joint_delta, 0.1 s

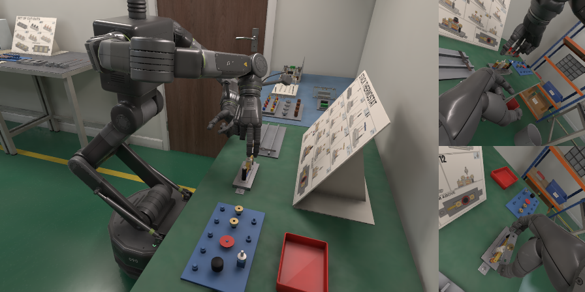R joints 104 37 -107 97 71 -105 136, 516 -265 94, 1 2 -100, 19 -98 -1, 72, tips 15 3 124, 24 90 125, 6 90 125, -10 42 58, -22 41 52. L joints 53 27 -80 105 74 -9 61, 368 -153 69, -42 -88 -21, -90 43 0, 19, tips 15 -23 125, 15 -71 125, 6 -44 74, -10 -40 66, -21 -39 60. Torso joints 252. Base. Camera 628 -962 491, -25 83 -50, 95 30 1

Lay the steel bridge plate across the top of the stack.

R526506454466553501559485t500508500i500497500m500496500r501500501l500500500 L501500497498510503491501t500500500i499500500m500500501r500499500l500500500 T501 B500500500
